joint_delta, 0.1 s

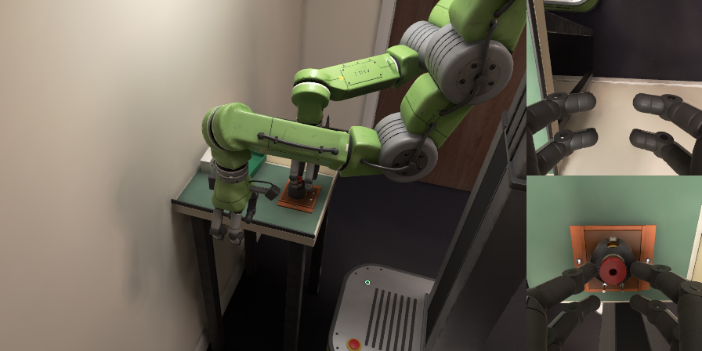R joints -45 -12 44 58 145 109 -82, 355 77 59, 0 0 -100, 3 -100 0, 31, tips 18 -23 147, 18 23 147, -18 23 146, -18 -23 146. L joints 20 3 7 95 132 131 24, 435 325 100, 0 0 -100, -4 100 0, 31, tips 18 23 131, 18 -23 131, -18 -22 130, -18 23 130. Torso joints 835. Base. Camera 168 885 761, 27 -72 -64, -94 -34 0

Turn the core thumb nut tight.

R512478533482504491180500t500500500i500500500m500499500r500500500 L500500500500500500500499t500500500i500499500m500500500r500500500 B500500500
